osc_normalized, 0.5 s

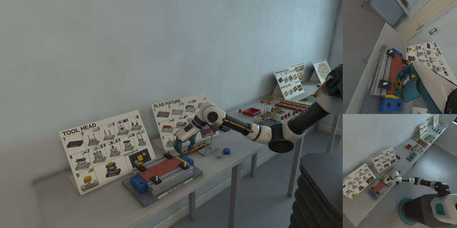R 524 -368 146, 11 -15 -98, 90 44 3, 19, tips 15 28 124, 23 63 126, 6 62 125, -10 43 56, -22 42 50. Base. Camera 440 522 664, 14 -93 -35, -99 -14 -4

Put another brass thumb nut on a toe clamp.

[0.037, 0.024, -0.055, -0.018, -0.012, 0.074, 0.90, 0.000, 0.000, 0.000, -0.002, -0.011, -0.011, 0.000, 0.000, 0.000, 0.000, 0.000, 0.000, 0.000, 0.000, 0.000, 0.000, 0.000, 0.000]
